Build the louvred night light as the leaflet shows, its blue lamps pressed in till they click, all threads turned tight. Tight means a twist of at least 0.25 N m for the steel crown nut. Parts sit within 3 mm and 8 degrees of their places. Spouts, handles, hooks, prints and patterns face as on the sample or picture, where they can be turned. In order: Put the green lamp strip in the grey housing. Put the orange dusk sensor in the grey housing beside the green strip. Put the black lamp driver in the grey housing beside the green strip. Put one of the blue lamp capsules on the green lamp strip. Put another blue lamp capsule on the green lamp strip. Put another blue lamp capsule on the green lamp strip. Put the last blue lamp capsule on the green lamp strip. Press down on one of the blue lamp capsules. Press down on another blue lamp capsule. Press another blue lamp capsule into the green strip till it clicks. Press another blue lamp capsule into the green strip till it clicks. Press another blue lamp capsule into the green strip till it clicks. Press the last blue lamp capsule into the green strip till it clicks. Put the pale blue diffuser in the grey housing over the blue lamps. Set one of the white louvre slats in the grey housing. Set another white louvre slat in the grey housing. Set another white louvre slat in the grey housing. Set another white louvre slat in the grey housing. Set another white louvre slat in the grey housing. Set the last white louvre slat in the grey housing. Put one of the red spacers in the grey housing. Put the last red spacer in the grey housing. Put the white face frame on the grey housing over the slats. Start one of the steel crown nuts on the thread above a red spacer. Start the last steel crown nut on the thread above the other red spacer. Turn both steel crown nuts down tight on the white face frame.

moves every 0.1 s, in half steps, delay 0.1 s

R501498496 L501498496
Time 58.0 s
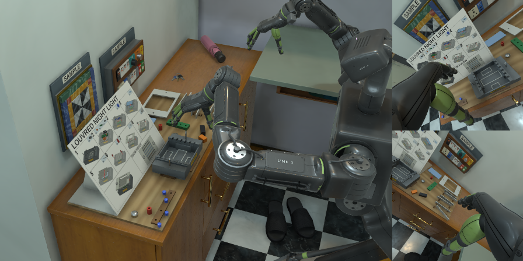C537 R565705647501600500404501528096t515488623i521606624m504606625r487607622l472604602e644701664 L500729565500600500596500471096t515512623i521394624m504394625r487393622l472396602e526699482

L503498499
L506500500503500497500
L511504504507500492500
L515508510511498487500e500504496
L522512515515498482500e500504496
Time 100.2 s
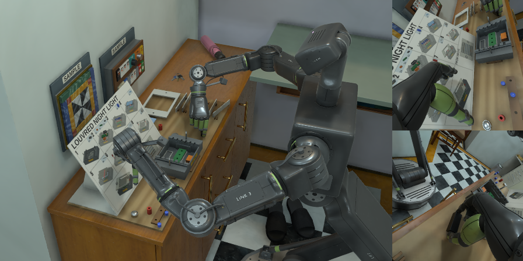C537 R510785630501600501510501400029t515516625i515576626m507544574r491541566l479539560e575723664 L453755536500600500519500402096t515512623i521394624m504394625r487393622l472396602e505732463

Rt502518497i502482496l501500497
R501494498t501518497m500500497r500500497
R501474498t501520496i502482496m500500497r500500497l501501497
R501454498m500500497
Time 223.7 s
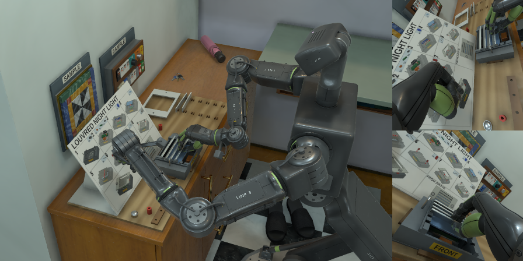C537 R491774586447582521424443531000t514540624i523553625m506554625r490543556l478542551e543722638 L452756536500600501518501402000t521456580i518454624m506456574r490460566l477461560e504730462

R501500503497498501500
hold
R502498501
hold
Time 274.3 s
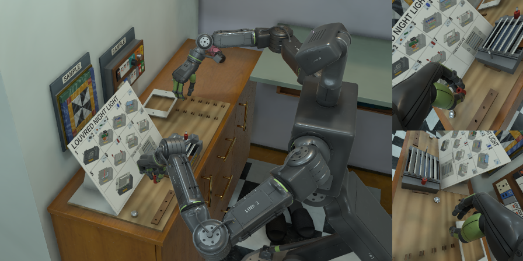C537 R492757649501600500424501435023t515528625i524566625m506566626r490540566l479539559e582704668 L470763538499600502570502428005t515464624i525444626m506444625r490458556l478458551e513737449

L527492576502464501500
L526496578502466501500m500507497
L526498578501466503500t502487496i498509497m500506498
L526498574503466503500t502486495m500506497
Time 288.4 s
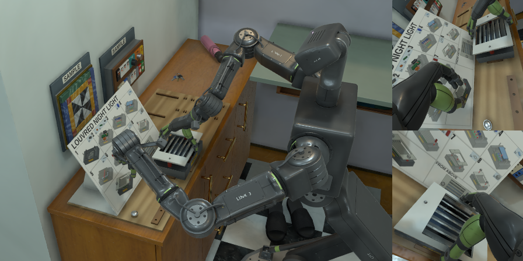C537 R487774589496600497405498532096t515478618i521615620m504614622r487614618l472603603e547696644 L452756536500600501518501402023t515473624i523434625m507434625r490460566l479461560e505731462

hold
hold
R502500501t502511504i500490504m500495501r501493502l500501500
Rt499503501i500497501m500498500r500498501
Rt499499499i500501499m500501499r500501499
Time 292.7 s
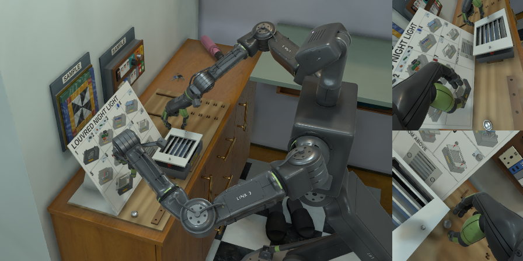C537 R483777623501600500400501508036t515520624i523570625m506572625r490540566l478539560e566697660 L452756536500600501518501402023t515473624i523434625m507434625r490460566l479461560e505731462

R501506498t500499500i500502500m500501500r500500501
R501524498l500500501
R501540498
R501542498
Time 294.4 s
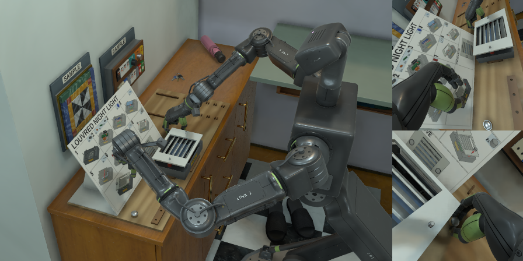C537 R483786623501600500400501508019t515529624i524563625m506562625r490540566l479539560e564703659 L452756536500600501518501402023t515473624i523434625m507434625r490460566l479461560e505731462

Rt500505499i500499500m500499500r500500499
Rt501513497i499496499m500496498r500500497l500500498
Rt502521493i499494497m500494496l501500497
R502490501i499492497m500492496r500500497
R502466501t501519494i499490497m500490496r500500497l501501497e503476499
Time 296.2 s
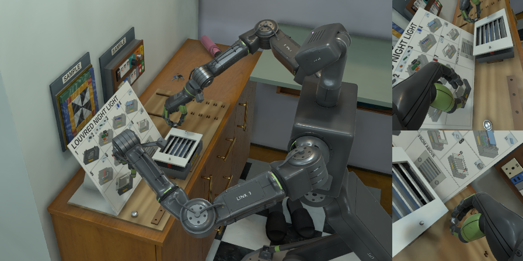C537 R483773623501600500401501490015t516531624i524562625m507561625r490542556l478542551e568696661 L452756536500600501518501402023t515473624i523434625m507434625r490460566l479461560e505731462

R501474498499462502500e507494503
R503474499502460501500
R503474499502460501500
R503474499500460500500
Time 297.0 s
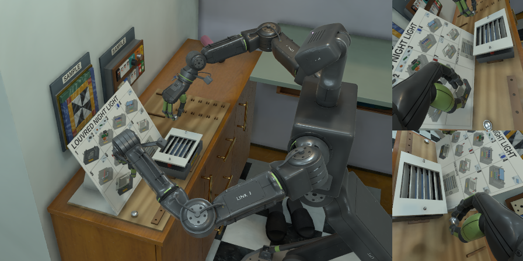C537 R483763623500600500422500437015t516531624i524562625m507561625r490542556l478542551e570699663 L452756536500600501518501402023t515473624i523434625m507434625r490460566l479461560e505731462

R513492483500460500500
R513496481500460500500e482512491
R516498480500460500500e483506489
R515498478499462502500 Le498494499
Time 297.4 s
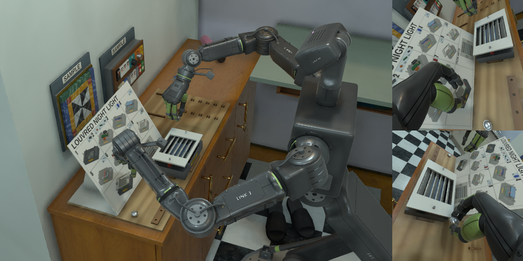C537 R485762619500600500444500417015t516531624i524562625m507561625r490542556l478542551e567703662 L452756536500600501518501402023t515473624i523434625m507434625r490460566l479461560e505731462

R516498480500462500500
R514496480500462500500
R516502480500460500500
R514498480500460500500
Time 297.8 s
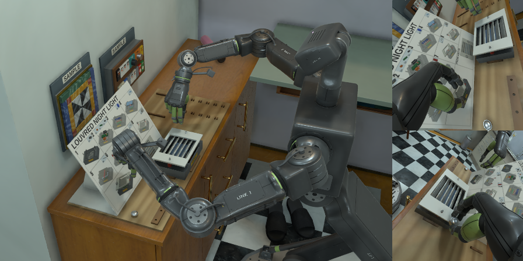C537 R488762615500600500469500405015t516531624i524562625m507561625r490542556l478542551e564704659 L452756536500600501518501402023t515473624i523434625m507434625r490460566l479461560e505730462

R516496480500462500500t502517495m499492497r500501500
R516496480500462500500t501513496i498492497m499495498
R516498480500462500500
R514498480500460500500
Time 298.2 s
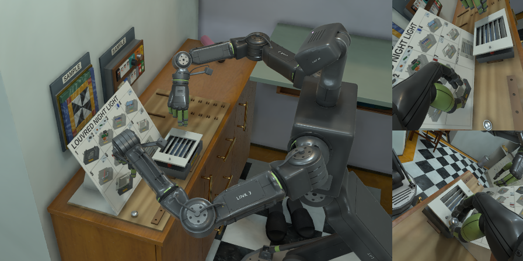C537 R491762610500600499502499400015t516531624i524562625m506561625r490543556l478542551e558706655 L452756536500600501518501402023t515473624i523434625m507434625r490460566l479461560e505730462

R513500483500462500500
R511506487500462500500e471500474
R507510492500464500500
R504512495500470500500
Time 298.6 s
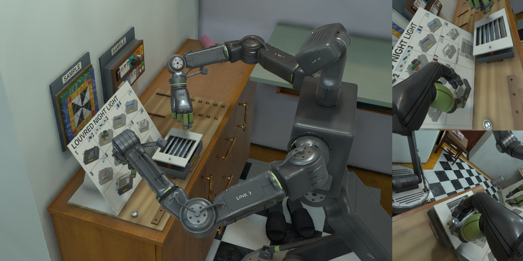C537 R493763608500600499527499404015t516531624i523562625m506560625r490543556l478542551e554707652 L452756536500600501518501402023t515473624i523434625m507434625r490460566l479461560e505730462

R503514497500478500500
R504512500
R502508501500496500500
hold
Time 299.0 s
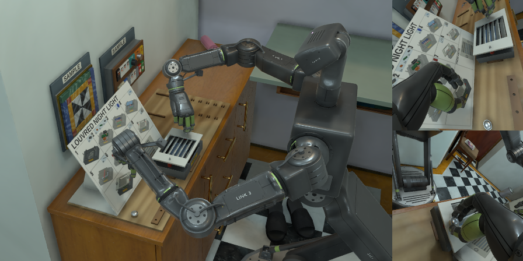C537 R493766608500600499540499408015t516531624i523562625m506560625r490543556l478542551e550709648 L452756536500600501518501402023t515473624i523434625m507434625r490460566l479461560e505730462

hold
hold
R502498501502502501500
R500500500
R501508498
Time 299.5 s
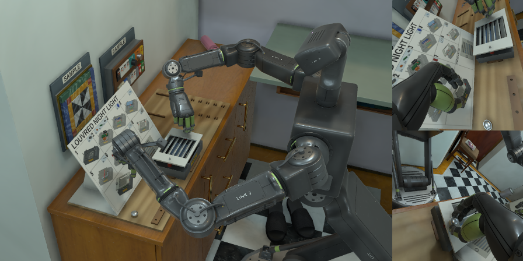C537 R493767608500600499539499408015t516531624i523562625m506560625r490543556l478542551e550709648 L452756536500600501518501402023t515473624i523434625m507434625r490460566l479461560e505730462

R503512499
R503508499t500513496
hold
hold
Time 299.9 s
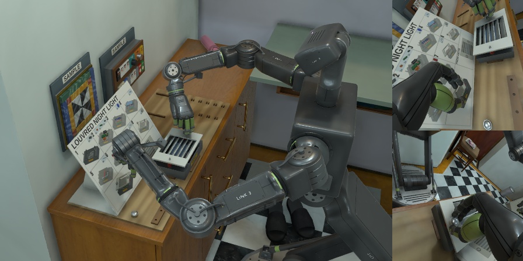C537 R493769607500600500539500408015t516531624i523562625m506560625r490543556l478542551e550710648 L452756536500600501518501402023t515473624i523434625m507434625r490460566l479461560e505730462

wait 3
R503500499
hold
hold
Rt500516495i499491497m500494498 L502508490500492500500t500506500i500494500m500494500
Rt500518494i499490497 L502522477500482500500
Rt500519494m500493498 L503534463500472500500
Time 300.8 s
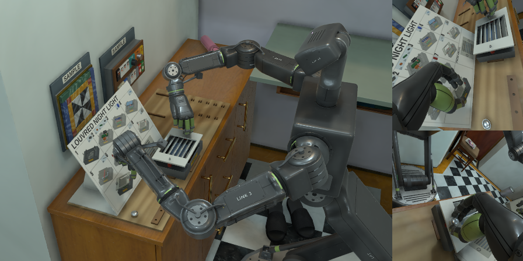C537 R493769607500600500539500408015t516531624i524562625m506560625r490543556l478542551e550710648 L452757535500600500522501403029t515475624i523431625m507431625r490460566l479461560e505731461

Rm500493497 L504542455500466500500
Ri498490497 L505546453500462500500
L505548453500462500500
L503544456500466500500
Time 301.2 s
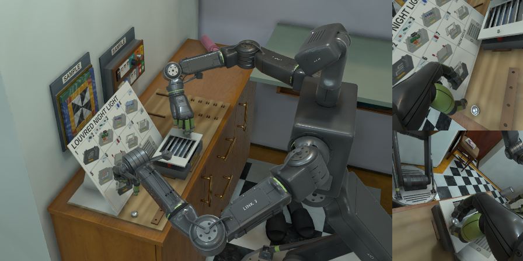C537 R493769607500600500539500408015t515531624i524562625m506560625r490543556l478542551e550710648 L452768524500600500549500413035t515478624i523428625m507428625r490460566l479461560e513736448

L504538461500470500500
L504528472500476500500
L503518480500484500500
L502508490500492500500
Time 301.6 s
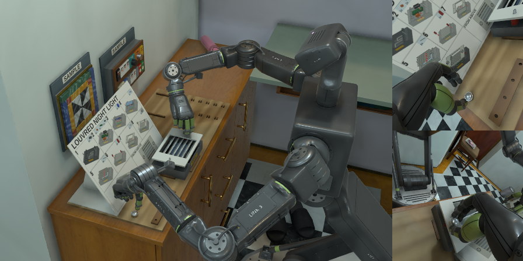C537 R493769607500600500539500408015t515531624i524562625m506560625r490543556l478542551e550710648 L453775518500600501563500423035t515478624i523428625m507428625r490460566l479461560e517737443

hold
hold
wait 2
L504498501
L503498503
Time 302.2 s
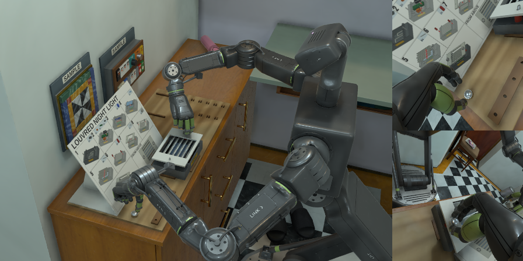C537 R493769607500600500539500408015t515531624i524562625m506560625r490543556l478542551e550710648 L453775517500600501565500424035t515478624i523428625m507428625r490460566l479461560e518738442

hold
hold
hold
L503518499
L503536499
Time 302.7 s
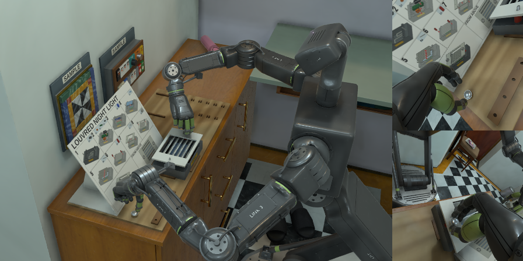C537 R493769607500600500539500408015t515531624i524562625m506560625r490543556l478542551e550710648 L453775518500600501565500424035t515478624i523428625m507428625r490460566l479461560e518738443

L503544499
L502536501
L502522501
L502506501
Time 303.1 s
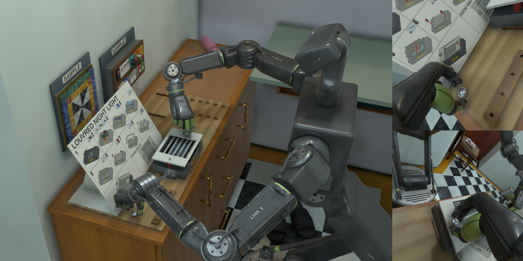C537 R493769607500600500539500408015t515531624i524562625m506560625r490543556l478542551e550710648 L453785518500600501565500424035t515478624i523428625m507428625r490460566l479461560e519741443

hold
Lt500494500i500504500m500505500
hold
Li500504500m500505500
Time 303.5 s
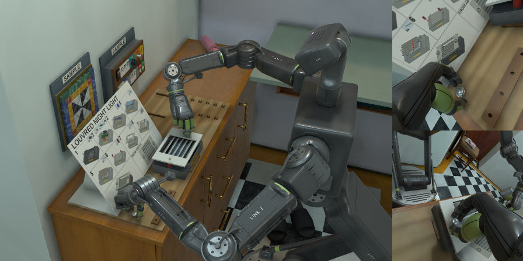C537 R493769607500600500539500408015t515531624i524562625m506560625r490543556l478542551e550710648 L453785518500600501565500424034t515478624i523429625m507429625r490460566l479461560e519741443

Lt500495500i500504500m500505500
Lt500496500i500504500m500505500
Lt500496500i500504500m500505500
Lt500501500i500504500m500505500
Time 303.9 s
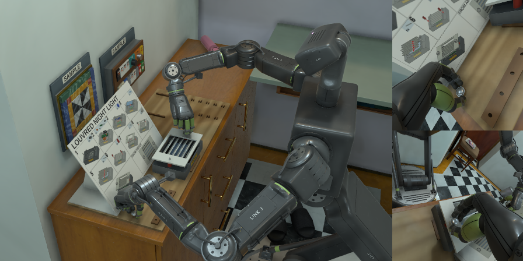C537 R493769607500600500539500408015t515531624i524562625m506560625r490543556l478542551e550710648 L453785518500600501565500424020t515471625i523435625m507436625r490460566l479461560e519741443

Li500504500m499500500
Lt500498499i501500500m500501499
Lt501488497i500501499m500503498r500500499l500500499
Lt502482495i499504498m500507497r500500497l500500497
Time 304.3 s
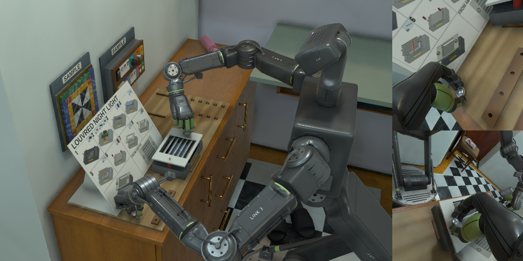C537 R493769607500600500539500408015t515531624i524562625m506560625r490543556l478542551e550710648 L453785518500600501565500424019t515471624i524437625m506438625r490460566l479461560e519741443

Lt501490498i499503499m500504499l501500497
L503494499t501491498i499505499m500506498r500500497
L503474499t501489497i499507498m500507497r500500497l501499497
L502452501t501488496
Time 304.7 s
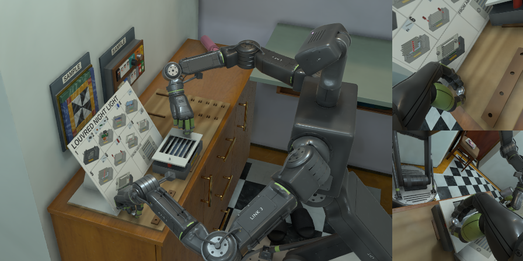C537 R493769607500600500539500408015t515531624i524562625m506560625r490543556l478542551e550710648 L453784517500600501565500424016t515468624i524437625m507438625r490460563l479461557e519741443

L502444501t501487496m499507497r500500497
Rm500494498 L502452501r500500497l500500498
L502472501l500500498
L502488501
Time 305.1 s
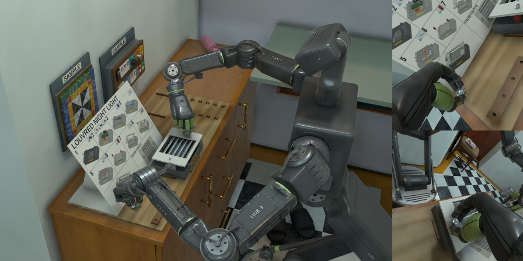C537 R493769607500600500539500408015t515531624i524562625m506560625r490543556l478542551e550710648 L453775517500600501565500424015t515468624i524437625m506439625r490460560l479460554e518738443

Lr500499498l500499498
hold
L501496503500498500500
L504488517500492500500r499499499l500499499
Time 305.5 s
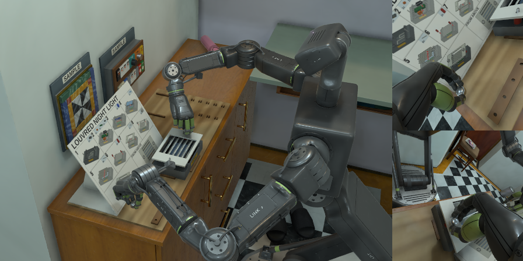C537 R493769607500600500539500408015t515531624i524562625m506560625r490543556l478542551e550710648 L453774517500600501565500424015t515468624i524437625m506439625r490459557l479460552e518737443

L508478535500486500500
L513466556499478502500
L520458572499470502500r500498499
L526462580500466500500e465500559
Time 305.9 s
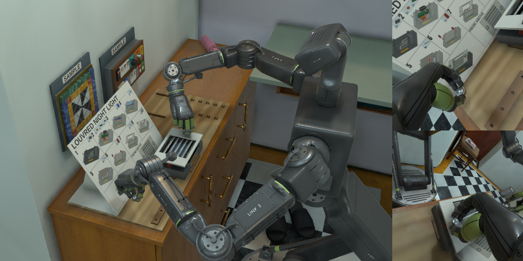C537 R493769607500600500539500408015t515531624i524562625m506560625r490543556l478542551e550710648 L455769526500600500574500433015t515468624i524437625m506439625r490459556l478459551e513738449

L531470582500464500500t501485496i499507498m500507497e464500568
L537480584500464500500t501484495i498508498m500508497
L543488584500466500500t501482494i498509497m500509496
L548494582500466500500
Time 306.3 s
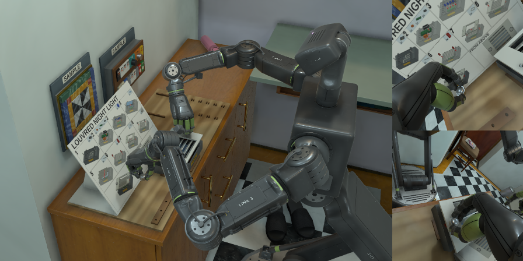C537 R493769607500600500539500408015t515531624i524562625m506560625r490543556l478542551e550710648 L460764541500600500588500452015t515468624i524437625m506439625r490457556l478459551e508738461

L552498579499464502500
L557498575501464503500
L560498567502468501500
L552498554500474500500
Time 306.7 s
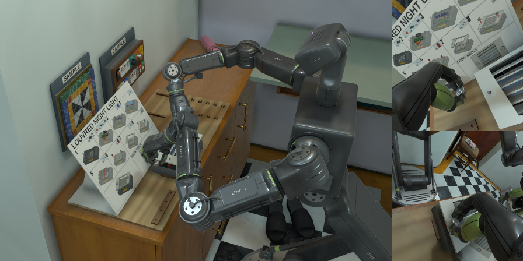C537 R493769607500600500539500408015t515531624i524562625m506560625r490543556l478542551e550710648 L471764559499600500597501476015t515468624i523437625m506439625r490457556l478459551e504742480

L540500541500478500500e500500562
L523504524500488500500
L510508508t500488496i499506498m500507497
hold
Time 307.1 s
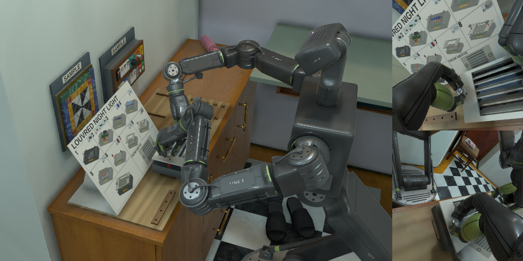C537 R493769607500600499539500408015t515531624i524562625m506560625r490543556l478542551e550710648 L480764568499600500600502492015t515468624i523437625m506439625r490457556l478459551e504742493

L501500498501500498500
L501498498
L501498498500500500500
hold
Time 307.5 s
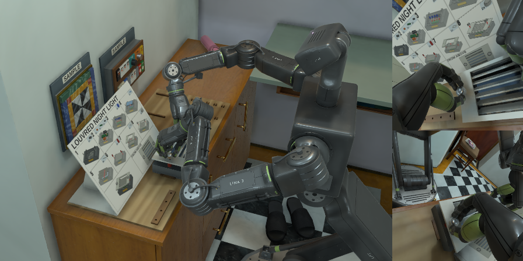C537 R493769607500600500539500408015t515531624i524562625m506560625r490543556l478542551e550710648 L480765568499600500600501492015t514469624i523437625m506439625r490457556l478459551e505743493

hold
L503500499499500502500
L503508499
L503512499
L501508498
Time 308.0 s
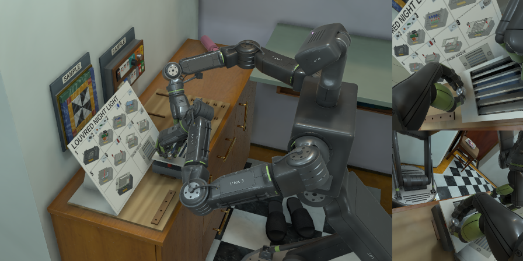C537 R493769607500600500539500408015t515531624i524562625m506560625r490543556l478542551e550710648 L480766568499600500600501492015t514469624i523437625m506439625r490457556l478459551e505743493

L501508496t502485496
Lt502483495i499507498m500508497
Lt502481494i499508498
L501504496
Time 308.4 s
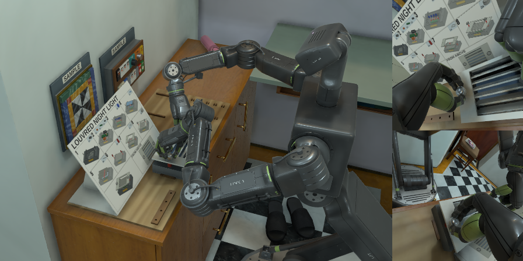C537 R493769607500600500539500408015t515531624i524562625m506560625r490543556l478542551e550710648 L480766568498600500600502492015t515469624i524438625m506439624r490457556l478459551e505744493

L501498496m499509497
L501490498
L501490498
L503492499t501488497i498506498m500507497
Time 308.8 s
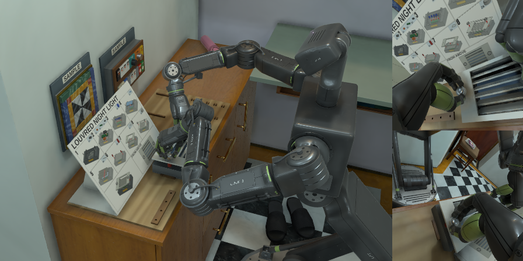C537 R493769607500600500539499408015t515531624i524562625m506560625r490543556l478542551e550710648 L480765568499600500600501492014t515468624i524437625m505439625r490457556l478459551e505743493

hold
hold
Li499506498m500506497
hold
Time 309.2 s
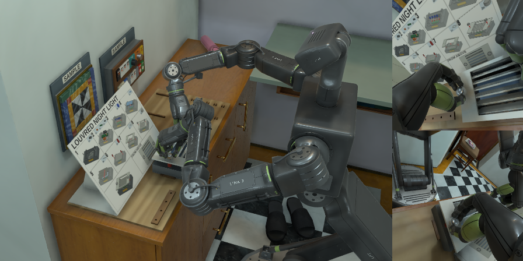C537 R493769607500600500539500408015t515531624i524562625m506560625r490543556l478542551e550710648 L480765568499600500600501492015t515469624i523437625m506439625r490457556l478459551e505743493

Rt502519493i498489496
L501498496
hold
hold
hold
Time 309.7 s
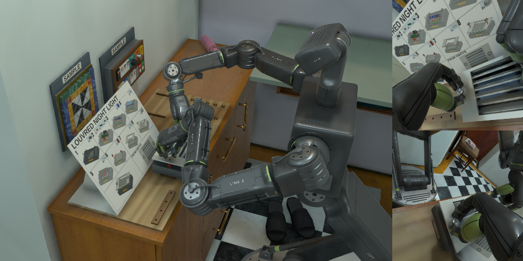C537 R493769607500600500539500408015t515531624i523562625m506560625r490543556l478542551e550710648 L480765568499600500600501492015t515469624i523438625m506439625r490457556l478459551e505743493

hold
L500500500
L500504500
L502506501
L503504499
L501502496
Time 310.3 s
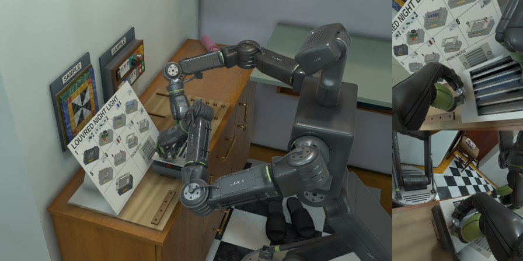C537 R493769607500600500539500408015t515531624i523562625m506560625r490543556l478542551e550710648 L480766568499600500600501492015t515469624i523438625m506439625r490457556l478459551e505744493

hold
L503500497
L503502499
hold
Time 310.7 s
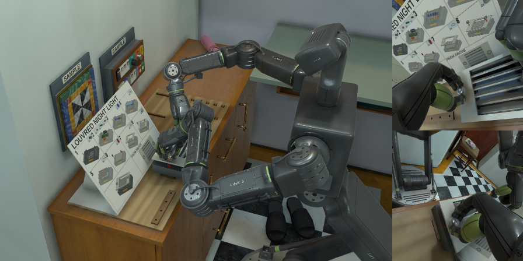C537 R493769607500600500539500408015t515531624i523562625m506560625r490543556l478542551e550710648 L480767568498600500600502492015t515469624i523437625m506439625r490457556l478459551e505744493

hold
hold
R502498501496524499500t501510498i499495499m500496499 L503498499500522504500t500494498i500503499m500503499
R504498501494554498500t500499500i500499500m500499500e537500537 L503498499502548505500t500501500i500501500m500501500
R506498502496584499500t500501500i500499500m500499500 L503498499503574503500t500499500i500499500m500499500
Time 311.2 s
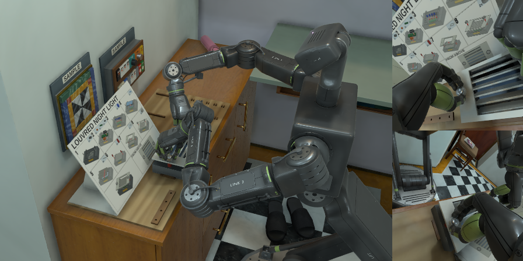C537 R493769607501600499533498406015t515531624i523562625m506560625r490543556l478542551e551710649 L480767568498600500599502486015t515469624i523437625m506439625r490457556l478459551e505744491

R504498501498602499500t500501500i500499500m500499500e579484564 L503498499502590501500t500499500i499500500m500500499
R504498501497602501500 L501498498500590500500m500501500
R504498500499594502500e558458534 L501496498502582501500i500501500m500501500
R503498499499582502500m500498499 L500496500502572501500
